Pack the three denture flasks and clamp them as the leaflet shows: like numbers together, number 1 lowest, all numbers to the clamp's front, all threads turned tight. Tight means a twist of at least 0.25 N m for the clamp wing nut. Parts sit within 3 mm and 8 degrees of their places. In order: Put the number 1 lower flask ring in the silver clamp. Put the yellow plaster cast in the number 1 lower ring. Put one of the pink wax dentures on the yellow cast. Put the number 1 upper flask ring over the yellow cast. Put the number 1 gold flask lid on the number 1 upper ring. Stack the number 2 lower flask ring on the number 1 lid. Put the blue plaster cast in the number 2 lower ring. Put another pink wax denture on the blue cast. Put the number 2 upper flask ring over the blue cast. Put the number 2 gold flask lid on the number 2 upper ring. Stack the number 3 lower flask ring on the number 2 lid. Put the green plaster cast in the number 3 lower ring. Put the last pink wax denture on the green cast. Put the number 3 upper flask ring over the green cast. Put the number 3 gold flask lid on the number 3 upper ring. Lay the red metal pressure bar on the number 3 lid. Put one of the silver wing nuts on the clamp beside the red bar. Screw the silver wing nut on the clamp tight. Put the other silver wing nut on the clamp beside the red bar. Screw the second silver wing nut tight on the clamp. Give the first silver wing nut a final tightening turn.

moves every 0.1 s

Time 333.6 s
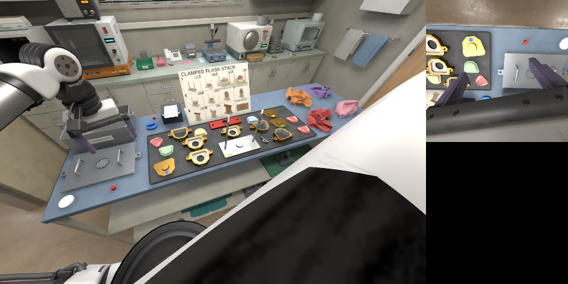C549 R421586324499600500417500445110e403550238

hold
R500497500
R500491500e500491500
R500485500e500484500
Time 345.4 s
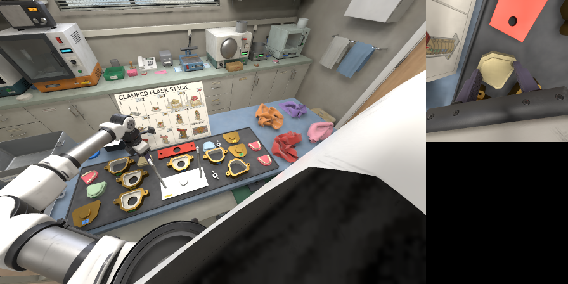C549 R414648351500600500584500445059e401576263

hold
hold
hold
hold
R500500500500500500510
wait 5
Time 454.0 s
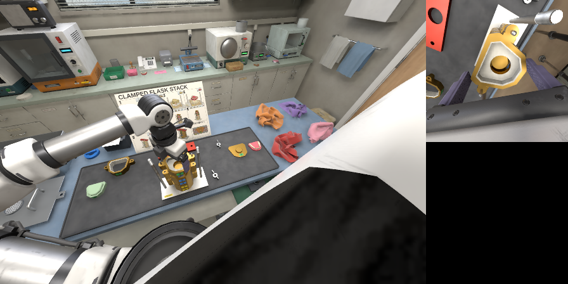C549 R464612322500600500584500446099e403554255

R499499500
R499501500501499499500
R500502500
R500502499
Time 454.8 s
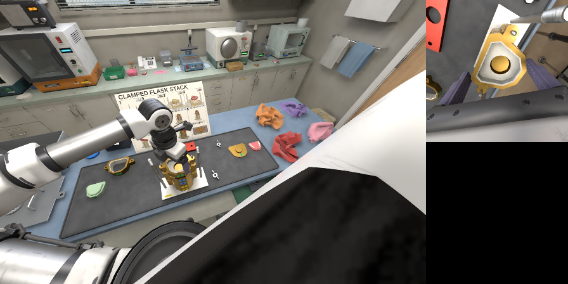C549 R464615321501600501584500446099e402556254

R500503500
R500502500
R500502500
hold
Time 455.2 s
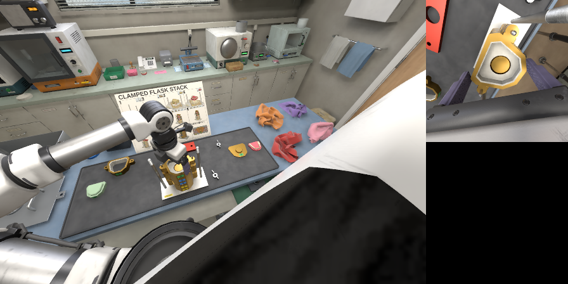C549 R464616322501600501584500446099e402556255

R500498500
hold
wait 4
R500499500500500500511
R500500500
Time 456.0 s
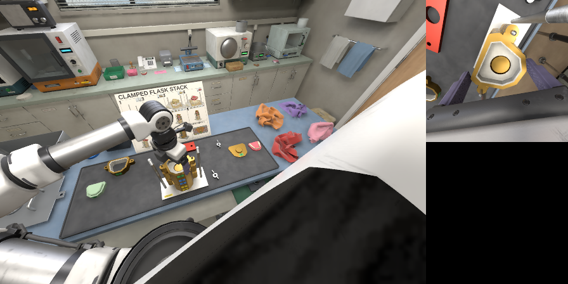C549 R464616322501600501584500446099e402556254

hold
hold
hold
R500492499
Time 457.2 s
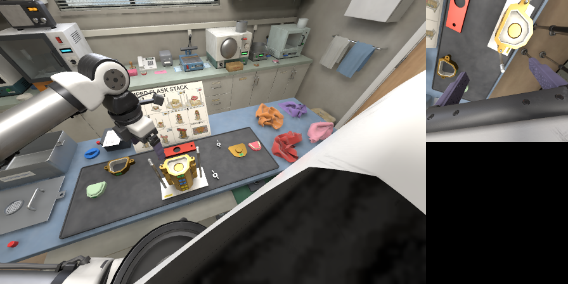C549 R445589320501600501584500446110e403551241

R445502494500500501460e503499471
R445509494500500501460e504498474
R447515494500500501460
R449522496
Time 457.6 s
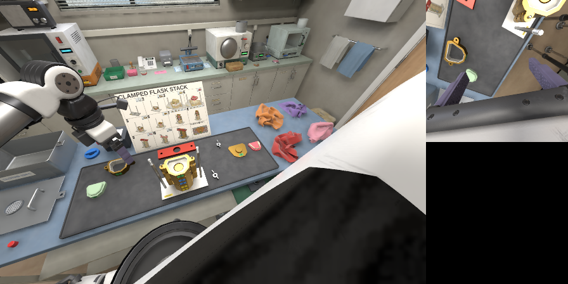C549 R421592317501600501584500446104e403553230

R452527496500500501465
R455532496
R459536496
R461540496
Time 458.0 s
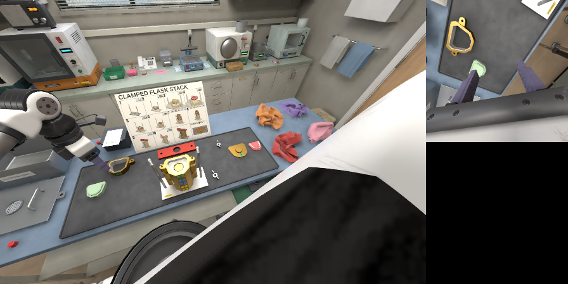C549 R401605315501600501584500446070e402562226

R462541497
R462541497
R463542497500499501500
R464543497
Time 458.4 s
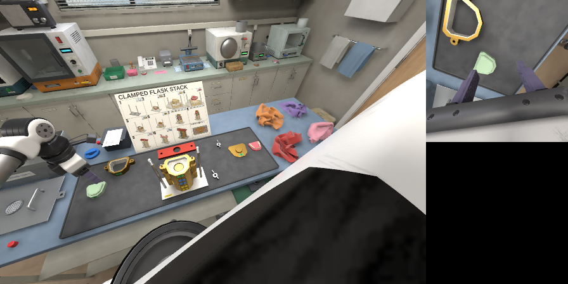C549 R384623313501600500585499447069e401572224

R466542498
R472537498
R480530499
R489519500
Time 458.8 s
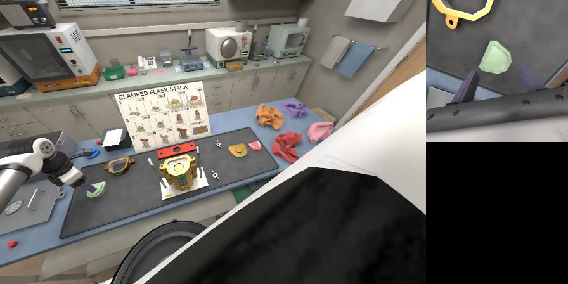C549 R372639312501600500585500447069e400580226

R496508500
hold
hold
hold
R500502501
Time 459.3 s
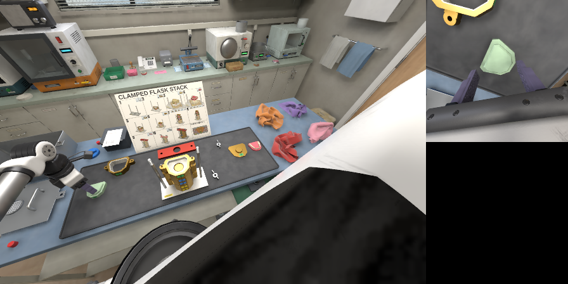C549 R371641312500600500585500447069e400581226

R501507501500501500500
R502513501
R502515501499501500500
R501513500
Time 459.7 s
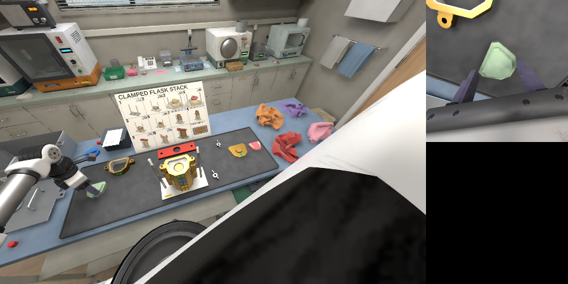C549 R371646312500600500584500446069e400583227

R500507500
R500502500
hold
R500500500500500500484
hold
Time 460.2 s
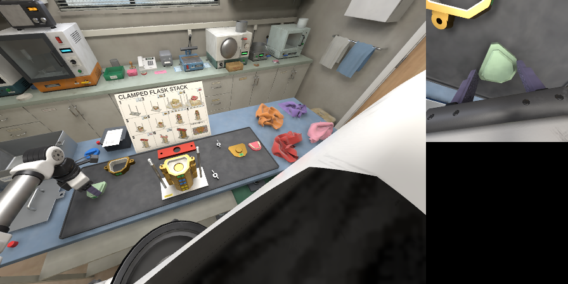C549 R371648312500600499584500446069e400583227

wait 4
R500500500500500500494
hold
hold
R503488501
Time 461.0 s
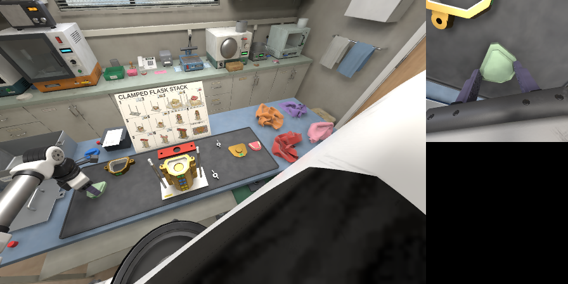C549 R371648312500600499584500446059e400583227

R508474501
R517463502
R525459502
R530457503
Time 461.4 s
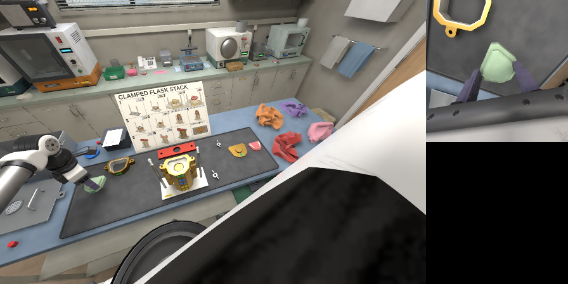C549 R378633313500600500584500446059e401576226

R532458503
R532459503e502482498
R533459503e502482500
R533458503e502479503
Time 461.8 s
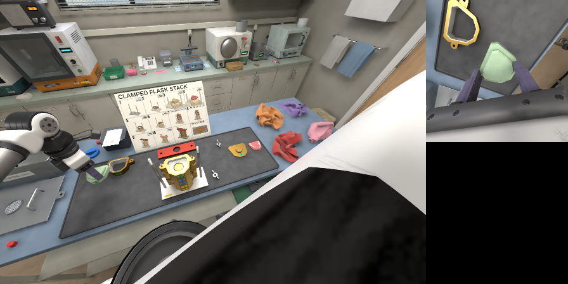C549 R392615314500600500584500446059e401567225

R533458504e502478505
R535460504e503476506
R536462504e508464504
R539466504500500500500e510462505
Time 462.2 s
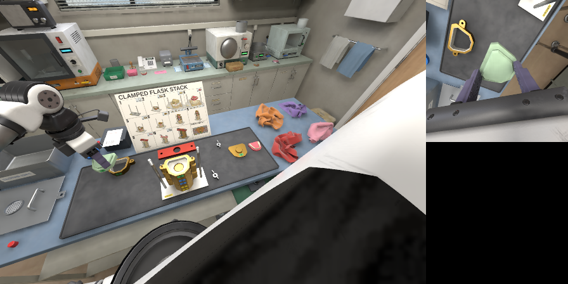C549 R408598316500600500584500446059e404555227

R543470504
R546475505
R548481505e501490517
R550487505e500492519
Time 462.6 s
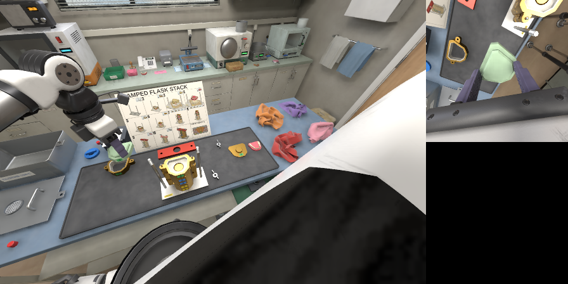C549 R428586318499600500584501446059e406545232

R551493506
R551500506
R551507505e501495527
R547517504e498504530
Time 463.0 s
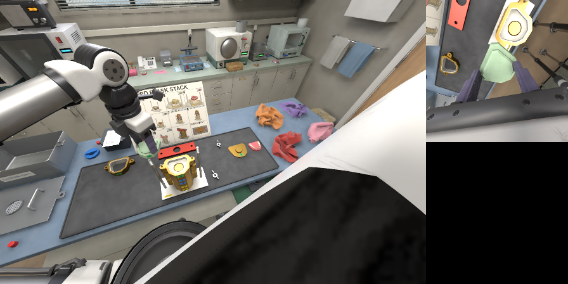C549 R450586320499600500584501446059e407541242

R541528504e493519534
R530538503e493523529
R519542503e496518520
R509536501500500500500e497513511
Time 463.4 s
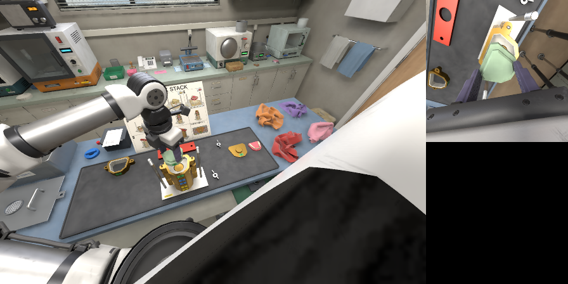C549 R464601322499600500584501446059e404548254

R504526500
R501513499
R500504500
hold
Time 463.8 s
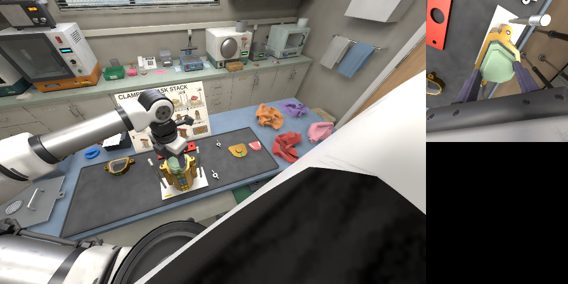C549 R465609322499600500584501446059e404551255

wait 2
R500501500
R500502500
R500503500
R500504500
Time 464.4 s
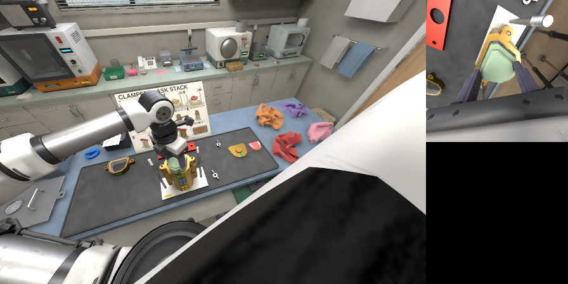C549 R465610322499600500584501446059e403551256

R500504500
R500504500
R500504499
R500504499
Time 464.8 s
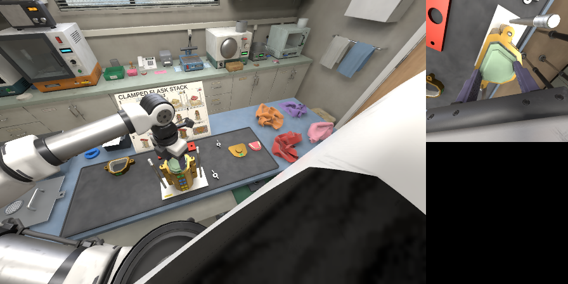C549 R465612322499600500584501446059e403552256

R500504500
R500504500
R500504500
R500504500500500499500
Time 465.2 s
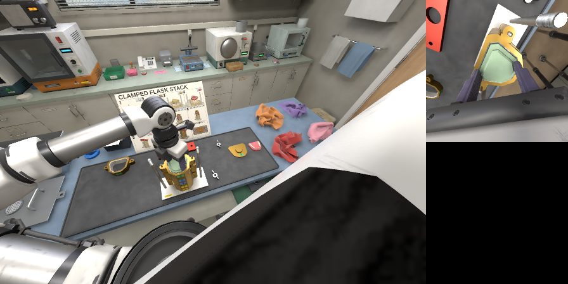C549 R465614322499600500584501446059e403553256

hold
R500499500
hold
hold
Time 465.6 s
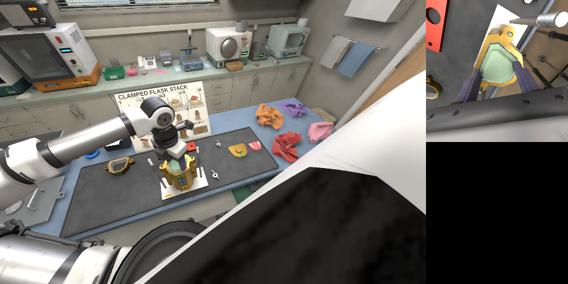C549 R465614322500600500584500446059e403553256

R500500500
R500500500500500501500
hold
R500500500500500500510
hold
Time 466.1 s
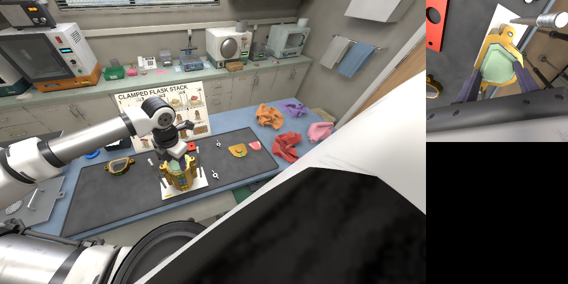C549 R465614322499600500584501446059e403553256

hold
hold
hold
hold
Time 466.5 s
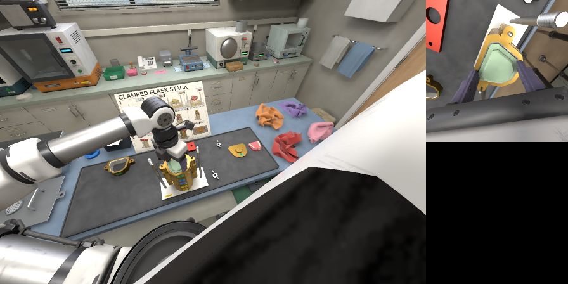C549 R465614322500600500584500446069e403553256

R500494500
R501483501
R503471502
R509460505
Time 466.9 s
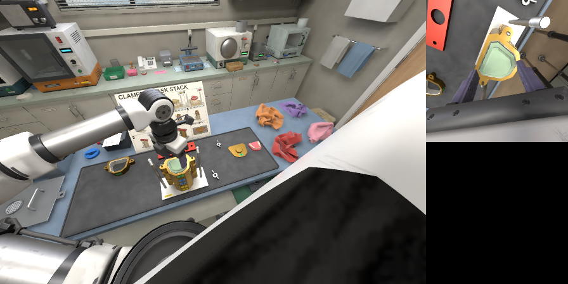C549 R465609322500600500584500446069e404550256

R518457511
R528462517e513484534
R537472522e515494549
R543484526e520493553
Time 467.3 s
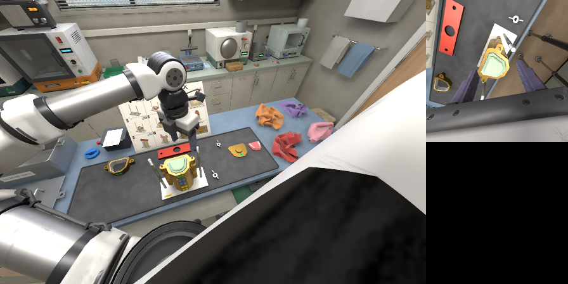C549 R474591328500600500584500446069e410543270

R545493527e524497554
R546499527e527504555
R547505527500500500509e530503551
R546509527
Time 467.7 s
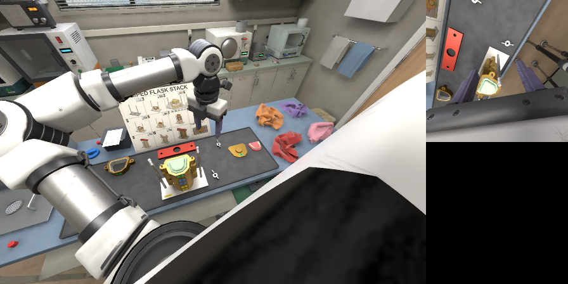C549 R497589341499600500584500446069e422543293

R545514527
R543519526e532512540
R541525525e531525541
R539530524e531525536
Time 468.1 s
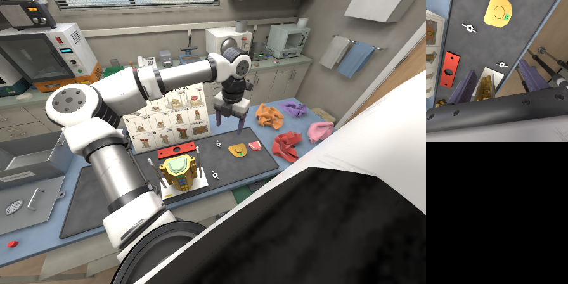C549 R514595351499600499584500446078e437547311

R537534522
R535537520
R533539520501499499500
R532540520
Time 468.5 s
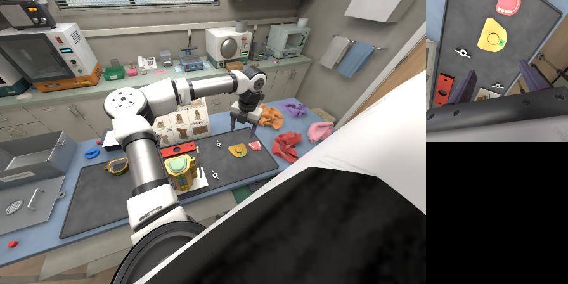C549 R530610360499600499584500446078e451556323

R532540520
R533539520
R532540519
R530540519
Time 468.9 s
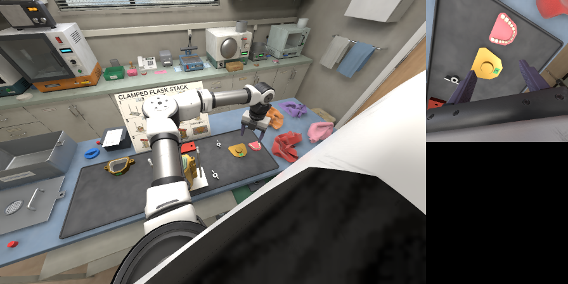C549 R545627368500600499585500447078e466565330

R526537516
R518531512
R510521507
R504510503
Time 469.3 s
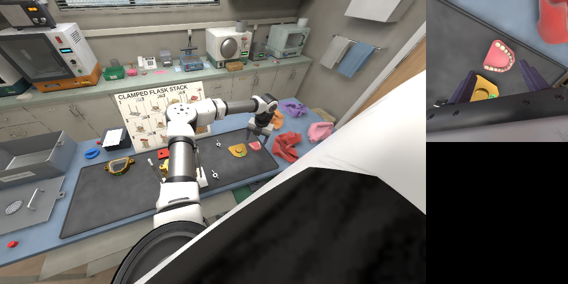C549 R555643374500600500585500447078e476572333

R501502501
R500500501500500500500
hold
hold
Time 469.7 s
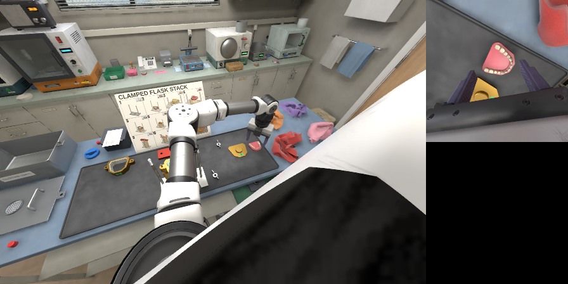C549 R556643375500600500585500447078e476573333

hold
Re502486499
Re504476498
Re506476498
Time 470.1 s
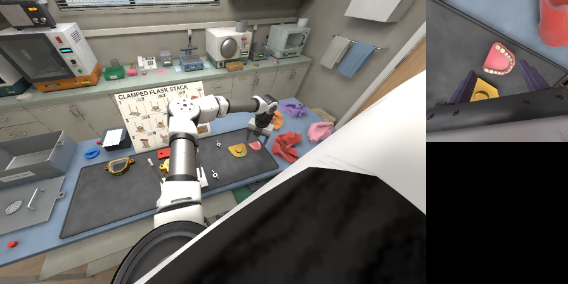C549 R556643375500600500585500447078e477568333

hold
R499500500e501493499
hold
hold
